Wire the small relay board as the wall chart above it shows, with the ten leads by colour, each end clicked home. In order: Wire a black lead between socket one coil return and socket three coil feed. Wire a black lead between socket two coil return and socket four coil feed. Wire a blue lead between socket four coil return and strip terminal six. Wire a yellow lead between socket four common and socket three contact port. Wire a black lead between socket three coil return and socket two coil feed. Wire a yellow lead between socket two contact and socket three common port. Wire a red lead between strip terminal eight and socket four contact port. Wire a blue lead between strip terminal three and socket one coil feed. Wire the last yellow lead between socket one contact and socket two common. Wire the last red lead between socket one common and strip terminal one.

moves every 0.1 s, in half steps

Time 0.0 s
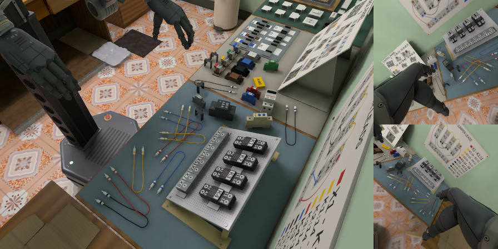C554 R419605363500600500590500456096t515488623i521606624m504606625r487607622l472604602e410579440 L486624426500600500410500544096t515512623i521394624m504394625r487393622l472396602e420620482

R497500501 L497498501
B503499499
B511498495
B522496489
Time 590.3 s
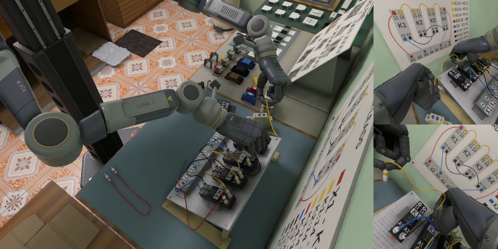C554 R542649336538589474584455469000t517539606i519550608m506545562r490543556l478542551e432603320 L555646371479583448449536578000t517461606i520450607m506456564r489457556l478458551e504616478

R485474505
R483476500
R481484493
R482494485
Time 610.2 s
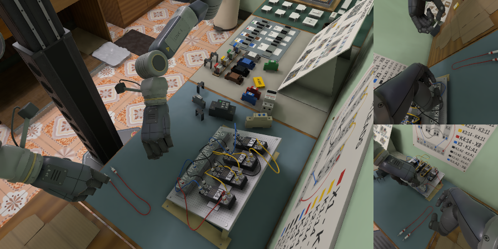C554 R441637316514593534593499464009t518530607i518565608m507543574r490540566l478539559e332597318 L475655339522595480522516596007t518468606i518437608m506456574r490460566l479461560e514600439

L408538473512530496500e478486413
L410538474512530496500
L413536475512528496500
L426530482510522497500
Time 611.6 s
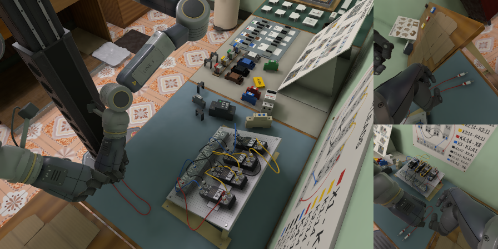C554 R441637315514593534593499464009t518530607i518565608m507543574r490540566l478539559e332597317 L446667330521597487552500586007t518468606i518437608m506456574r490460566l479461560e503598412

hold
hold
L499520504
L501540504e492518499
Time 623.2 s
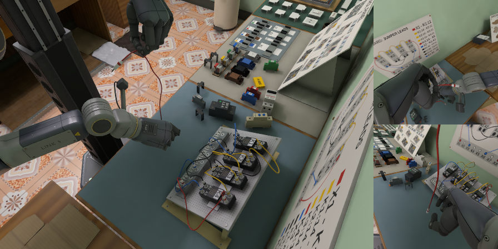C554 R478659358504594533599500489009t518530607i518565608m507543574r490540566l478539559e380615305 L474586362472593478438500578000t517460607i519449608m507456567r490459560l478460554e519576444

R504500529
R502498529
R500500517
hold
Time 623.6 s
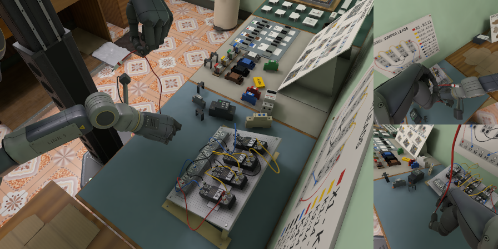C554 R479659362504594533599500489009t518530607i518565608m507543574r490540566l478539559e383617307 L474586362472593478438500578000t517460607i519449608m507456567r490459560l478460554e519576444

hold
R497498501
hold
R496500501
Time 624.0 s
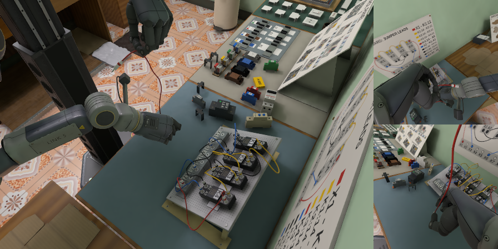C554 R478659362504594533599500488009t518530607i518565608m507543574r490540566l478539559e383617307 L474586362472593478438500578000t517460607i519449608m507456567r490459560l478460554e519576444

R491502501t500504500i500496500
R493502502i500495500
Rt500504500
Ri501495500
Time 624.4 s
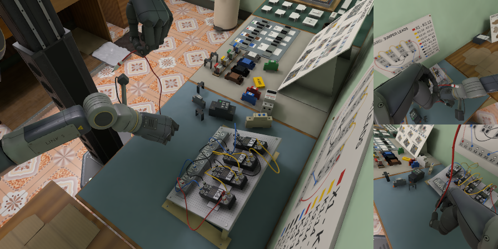C554 R477660362504594533599500489003t518534607i518560608m507543574r490540566l478539559e382618307 L474586362472593478438500578000t517460607i519449608m507456567r490459560l478460554e519576444

Rt500502500i501495500
Ri501495500
Rt500502500i500495500
Rt500503500i500495500
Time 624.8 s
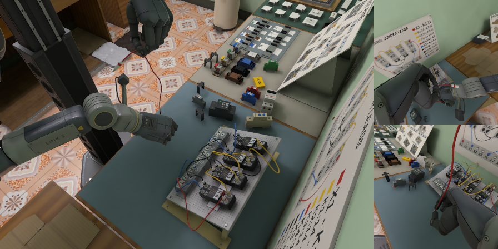C554 R477660362504594533599500489000t518536607i519554608m507543574r490540566l478539559e382618307 L474586362472593478438500578000t517460607i519449608m507456567r490459560l478460554e519576444

Rt500503500
Rt500503500i501495499
Rt500504499i501495498
Rt500505499
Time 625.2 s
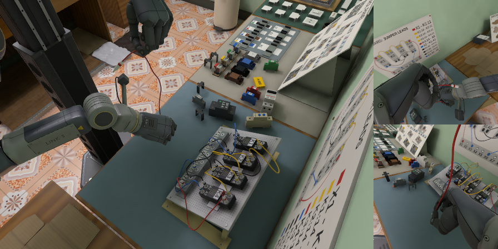C554 R477660362504594533599500489000t518538607i519551608m507543574r490540566l478539559e382618307 L474586362472593478438500578000t517460607i519449608m507456567r490459560l478460554e519576444

Rt500503499
Rt500504497i501496497
Rt500505497i501495497m500500498r500501498l501500498
Rm500500497r500500497
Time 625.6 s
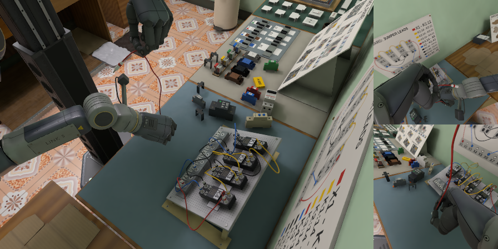C554 R477660362504594533599500489000t518538607i520551608m507543573r490540565l479539558e382618307 L474586362472593478438500578000t517460607i519449608m507456567r490459560l478460554e519576444

Rt500505497i501495497m500500497l501500497
Rt500506497i501494497m500500497r500500497
Ri500494496m500500497r500500497l500500498
Rt500506496i500494496m500500497l500500498
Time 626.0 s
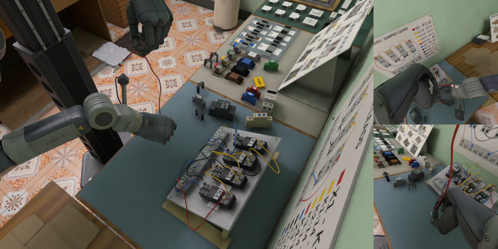C554 R477660362504594533599500489000t518539607i519551608m507543569r490540561l479539555e382618307 L474586362472593478438500578000t517460607i519449608m507456567r490459560l478460554e519576444

Rt500507496m500500497r500500497l500501498
Rm500500497l500501498
Ri502493496m500500497r500501497l500501498
Rm500500497l500501498
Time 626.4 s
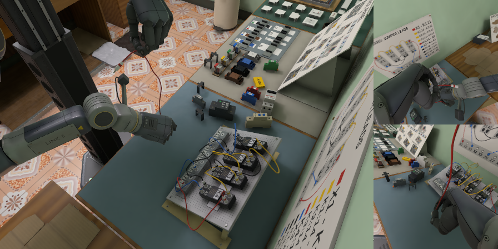C554 R477660362504594533599500489000t518539607i519551608m507543565r490541558l479541553e382618307 L474586362472593478438500578000t517460607i519449608m507456567r490459560l478460554e519576444

Rl500501498
Rt501508496m500501498r499501498
Rl500501499
Ri502493495r499501499
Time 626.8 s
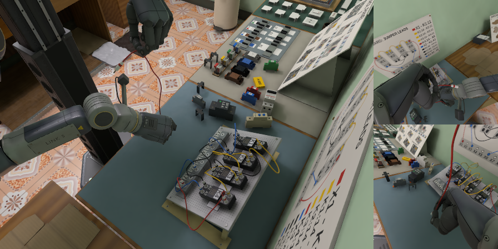C554 R477660362504594533599500489000t518539607i519550608m507544563r490542556l478542551e382618307 L474586362472593478438500578000t517460607i519449608m507456567r490459560l478460554e519576444

R496488499t501508495i502492495m500501499r500502499 L500506506500498500500
R490466492 L506520513
R484440486t501509495 L513536522500498500500
R481418482e492452474 L521550529
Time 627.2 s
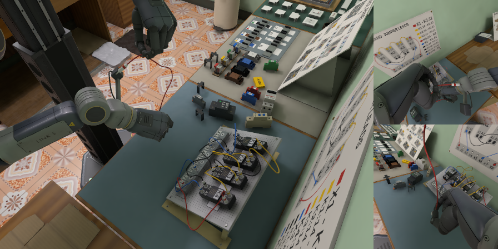C554 R475650360504594533599500488000t518539607i519550608m507545562r490543556l478542551e381614305 L476592365473593477437500577000t517460607i519449608m507456567r490459560l478460554e519580448

R480406480e491442471 L524558534500498500500
R478402477502498501500t501510494i502491494e490444475 L525564537500496500500
R482400481e495448479 L524568534500496500500
R483400488e503444480 L521570529500496500500
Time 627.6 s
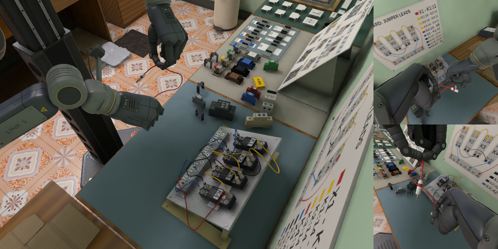C554 R471629355504594534599500489000t518539607i519550608m507545562r490543556l478542551e379602299 L482606372473593477435500576000t517460607i519449608m507456567r490459560l478460554e518593461

R489398494e511442481 L517572523500496500500
R494398498502500501500e521442484 L511576517500496500500
R500398506e530438487 L505576508500496500500
R504398512503500499500e537436492 L500572500
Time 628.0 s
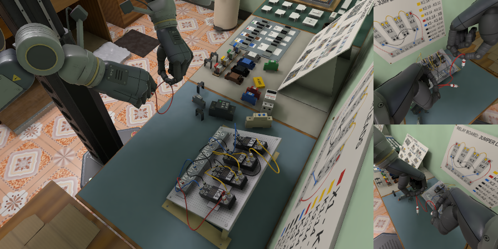C554 R471607355504594535599500489000t518539607i519550608m507545562r490543556l478542551e382589296 L484623374473593476433500574000t517460607i519449608m507456567r490459560l478460554e512605471

R507402515e540438495 L497566497501496498500
R507412515e539440499 L495558496
R505426515 L497548497500498500500
R504440512 L499540497500498500500
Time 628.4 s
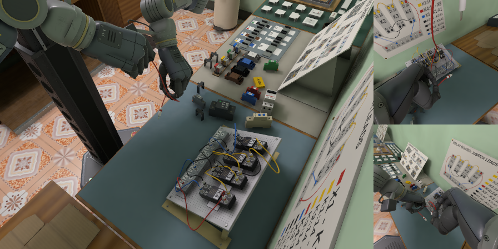C554 R472589358504594535599500489000t518539607i519550608m507545562r490543556l478542551e390576295 L484635373474593476432500573000t517460607i519449608m507456567r490459560l478460554e507613474

R503456510 L496528499e489512507
R502470505 L496518499e496504505
R501484504 L498512499
R499494502
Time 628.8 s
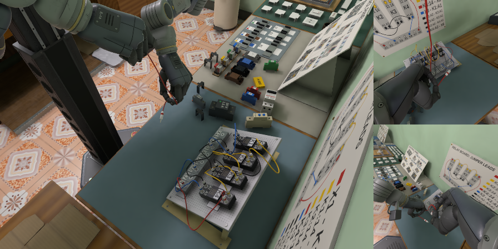C554 R473583359504593535599500489000t518539607i519550608m507545562r490543556l478542551e393571296 L484639373474593476431500573000t517460607i519449608m507456567r490459560l478460554e506615475

hold
hold
hold
hold
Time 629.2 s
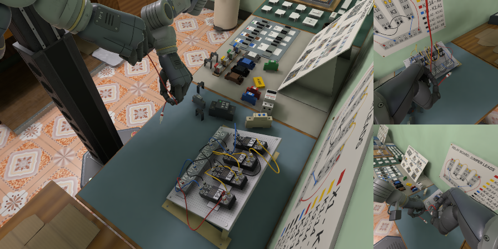C554 R473583359504593535599500489000t518539607i519550608m507545562r490543556l478542551e393571296 L484639373474593476431500573000t517460607i519449608m507456567r490459560l478460554e506615475

L498498499
hold
hold
L497500501
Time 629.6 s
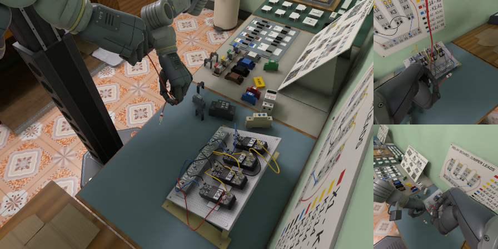C554 R473583359504593535599500489000t518539607i519550608m507545562r490543556l478542551e393571296 L484639372474593476431500573000t517460607i519449608m507456567r490459560l478460554e506615475

hold
hold
hold
Lm500500501
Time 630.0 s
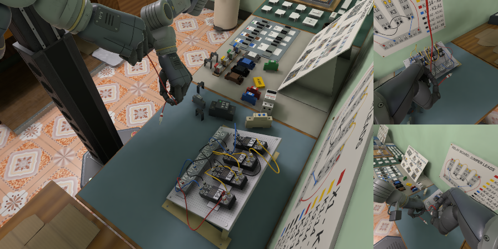C554 R473583359504593535599500489000t518539607i519550608m507545562r490543556l478542551e393571296 L484639372474593476431500573000t517460607i519449608m507456567r490459560l478460554e506615475

Lt501500499i500499499m500500502r500500502l501500502
Lt500506500i499492500m499500505
Lt500511501i498487500m499500505l500500502
Lm500500505r500500502l500500502
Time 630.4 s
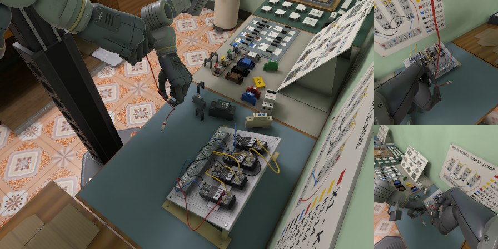C554 R473583359504593535599500489000t518539607i519550608m507545562r490543556l478542551e393571296 L484639372474593476431500573004t517467607i518440608m506456572r490459562l478460556e506615475

Lm500500502r500500502
Lt501502499m500500501r500500502l500500502
Lt500501499r500500502
L501500504l501500501
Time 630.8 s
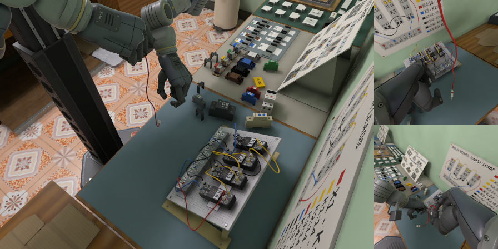C554 R473583359504593535599500489000t518539607i519550608m507545562r490543556l478542551e393571296 L484639372474593476431500573009t518470607i518436608m506456574r490459564l478460559e506615475

L511502517
L522506533500504500500r500501501
L533512550500506500500l500501501
L539518557500508500500e465484585
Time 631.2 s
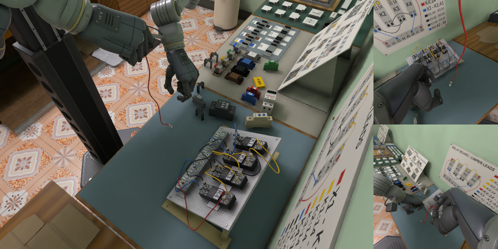C554 R473583359504593535599500489000t518539607i519550608m507545562r490543556l478542551e393571296 L489641380474593476433500575010t517471607i518436608m506456574r490460566l479461559e502615485

L532534548500508500500e463488572
L522548533500506500500e465500551
L512546519500506500500
L505534510
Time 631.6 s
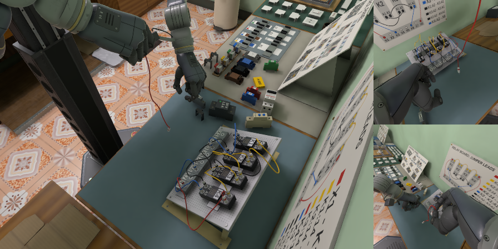C554 R473583359504593535599500489000t518539607i519550608m507545562r490543556l478542551e393572296 L494650387472593478437500578010t517471607i518436608m506456574r490460566l478461560e494614497

L501518504
hold
hold
hold
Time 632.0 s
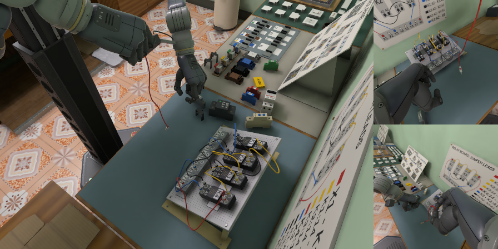C554 R473583359504593535599500489000t518539607i519550608m507545562r490543556l478542551e393571296 L494652387472593478437500578010t517471607i518436608m506456574r490460566l478461560e493615498

hold
hold
hold
hold
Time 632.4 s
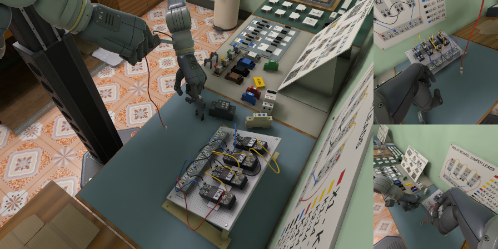C554 R473583359504593535599500489000t518539607i519550608m507545562r490543556l478542551e393571296 L494652387472593478437500578010t517471607i518436608m506456574r490460566l478461560e493614498

hold
hold
hold
hold
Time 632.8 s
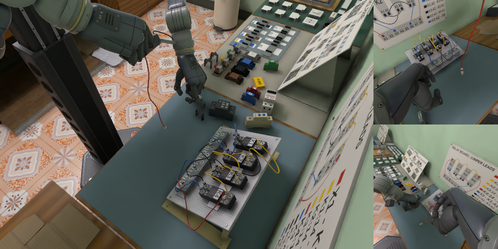C554 R473583359504593535599500489000t518539607i519550608m507545562r490543556l478542551e393571296 L494652387472593478437500578010t517471607i518436608m506456574r490460566l478461560e493614498

hold
hold
hold
hold
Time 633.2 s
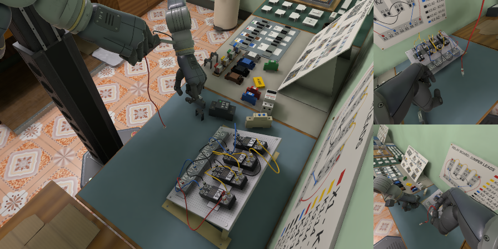C554 R473583359504593535599500489000t518539607i519550608m507545562r490543556l478542551e393571296 L494652387472593478437500578010t517471607i518436608m506456574r490460566l478461560e493614498

hold
hold
hold
hold
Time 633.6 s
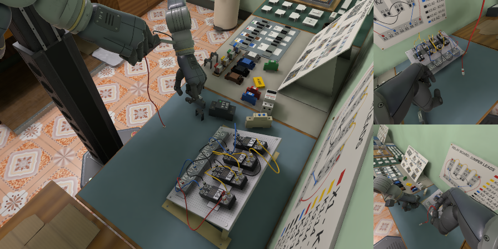C554 R473583359504593535599500489000t518539607i519550608m507545562r490543556l478542551e393571296 L494652387472593478437500578010t517471607i518436608m506456574r490460566l478461560e493614498

hold
hold
hold
hold
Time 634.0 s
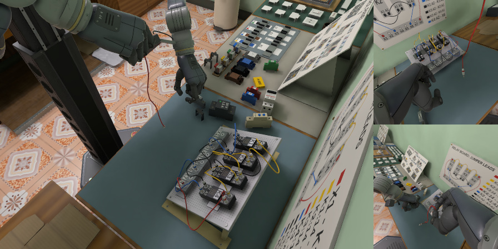C554 R473583359504593535599500489000t518539607i519550608m507545562r490543556l478542551e393571296 L494652387472593478437500578010t517471607i518436608m506456574r490460566l478461560e493614498

L499502496503506503500
L500506487506514506500
L502510477509520510500
L502512471512526513500
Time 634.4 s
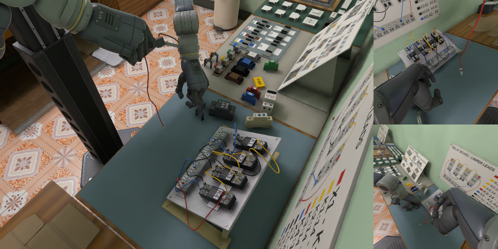C554 R473583359504593535599500489000t518539607i519550608m507545562r490543556l478542551e393571296 L494654384465593487447492584010t517471607i518436608m506456574r490460566l478461560e499611493

L503512467512528515500
L504512465512530515500
L501512467514530514500
L501514467514530514500e536484424
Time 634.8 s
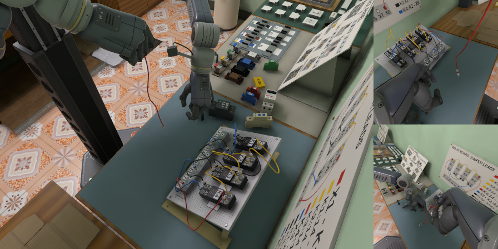C554 R473583359504593535599500489000t518539607i519550608m507545562r490543556l478542551e393571296 L495656377454588506469478592010t517471607i518436608m506456574r490460566l478461560e509607479

L501514467514528516500
L501514467514528516500
L501514467514530516500
L501514467514530514500
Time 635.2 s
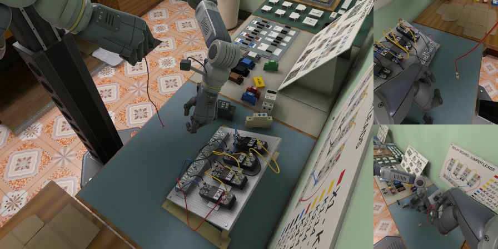C554 R473583359504593535599500489000t518539607i519550608m507545562r490543556l478542551e393571296 L496659370447581526493466594010t517471607i518436608m506456574r490460566l478461560e514606462

L499514468512530513500
L494512470512528513500
L480506474512524513500
L465500479509520510500
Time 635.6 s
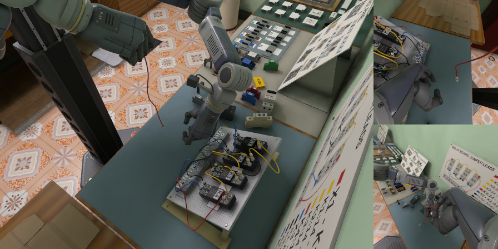C554 R473583359504593535599500489000t518539607i519550608m507545562r490543556l478542551e393571296 L493661364446572544516457589010t517471607i518436608m506456574r490460566l478461560e513605443

L451492493504512506500e498494471
L444486503
L450486508
L461488507
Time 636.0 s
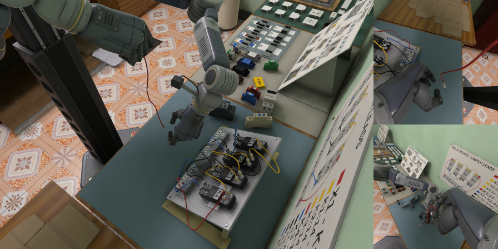C554 R473583359504593535599500489000t518539607i519550608m507545562r490543556l478542551e393572296 L482659364447571546520457588010t517471607i518436608m506456574r490460566l478461560e513605440

L469490504
L473492503
L484496503
L492498504
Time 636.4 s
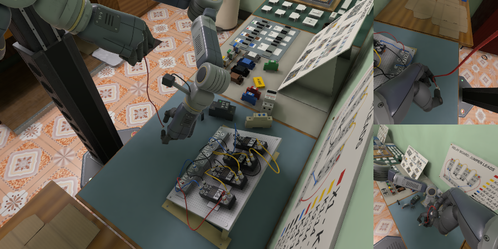C554 R473583359504593535599500489000t518539607i519550608m507545562r490543556l478542551e393572296 L478658364446571546519457588010t517471607i518436608m506456574r490460566l478461560e513605441

hold
hold
L499504502
L497506503
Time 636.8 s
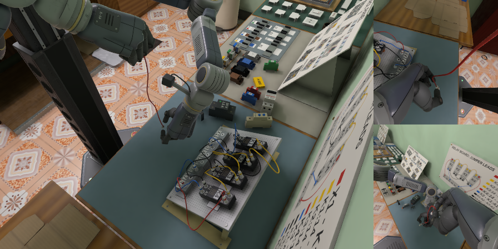C554 R473583359504593535599500489000t518539607i519550608m507545562r490543556l478542551e393572296 L478658365446570546519457588010t517471607i518436608m506456574r490460566l478461560e513605441

L497504503
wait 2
L497500501
Lt500496500i500504500
L497500501t500495500i500505500
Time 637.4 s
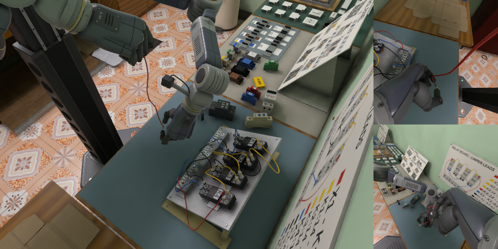C554 R473583359504593535599500489000t518539607i519550608m507545562r490543556l478542551e393572296 L477659365446570546519457588008t517469607i518437608m506456574r490460566l478461560e513606442

hold
Li500505500
Lt500498500i500505500
Li500505500
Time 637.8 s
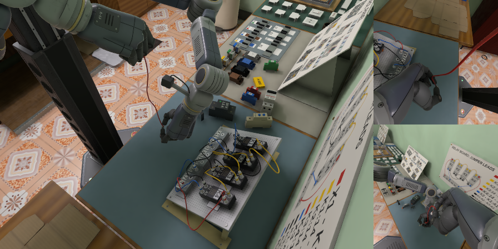C554 R473583359504593535599500489000t518539607i519550608m507545562r490543556l478542551e393572296 L477659365446570546519457588001t517465607i518443608m506456574r490460566l478461560e513606441

Lt501498500i501505500
Lt501497500i501505500
Lt500497500
Lt500497499i500503499
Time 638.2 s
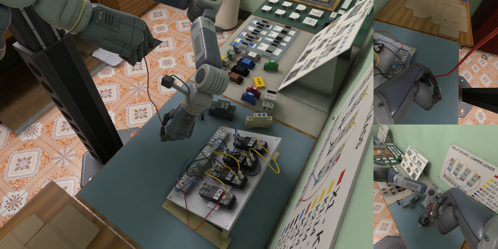C554 R473583359504593535599500489000t518539607i519550608m507545562r490543556l478542551e393572296 L477659365446570546519457588000t518463607i519447609m506456574r490460566l478461560e513606441

Lt500499498i500503498
Lt500496497i501506497m500500498r500500498l501499498
Lm500500497r500500497
Lt500495498i501506497m500500497l501500497
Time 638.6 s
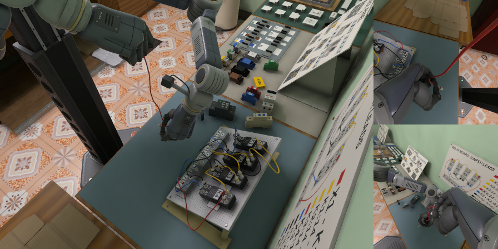C554 R473583359504593535599500489000t518539607i519550608m507545562r490543556l478542551e393572296 L477659365446570546519457588000t518462606i520449608m506456572r490460564l479460558e513606442

Lt501494497i501506496m500500497r500500497l500500498
Lm500500497r500500497l500500498
Lt501493497i502507496m500500497l500500498
Lt501492496m500500497r500499497l501499498
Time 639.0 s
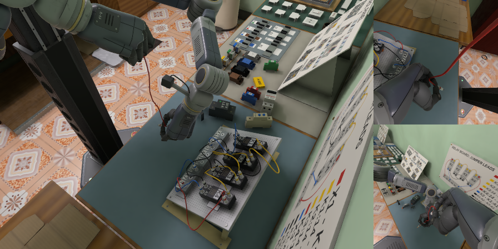C554 R473583359504593535599500489000t518539607i519550608m507545562r490543556l478542551e393572296 L477659365446570546519457588000t518462606i519450608m506456568r490460561l479461555e513606442

R499500502 L499498502i502508495m500500497l501499498
R503508497499502497500 L510486502496496492500t501491496m500500497r500499498l500499498
R510518489498504495500 L522472499492490487500i502509494r500499498l500500498
R515526482494504494500 L534458500486486480500t501491495m500499498r500499498l500500498e516468531
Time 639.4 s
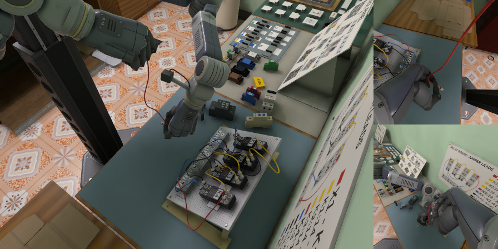C554 R475586357507594534599497487000t518539607i519550608m507545562r490543556l478542551e392573295 L481655364449576541512459591000t518462606i519450608m506456565r490459558l479460553e514604444

R519530477493506491500 L543450499483484477500m500499498r500499498l500499498e518460538
R523534472491508488500 L547448498483482477500
R527540467490508488500 L547450498484482475500r499499499
R529544466490508488500e487526500 L551452495482482474500r499499499
